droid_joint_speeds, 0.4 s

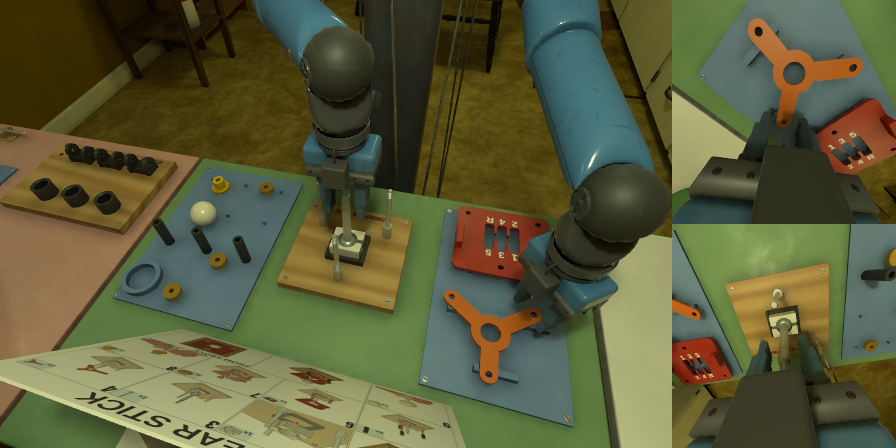R joints -37 1 93 0 -94 37, 371 6 130, 0 0 -100, 0 -100 0, 40. L joints 14 3 77 0 -80 -67, 431 302 51, 0 0 -100, -80 -60 0, 38. Torso joints 830. Base. Camera 738 123 558, -59 -22 -77, -28 96 -6

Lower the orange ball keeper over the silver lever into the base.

[0.00, 0.00, 0.00, 0.00, 0.00, 0.00, 0.58, 0.01, 0.04, -0.23, 0.01, 0.20, -0.01, 0.85, 0.000, 0.000, 0.000, 0.000]
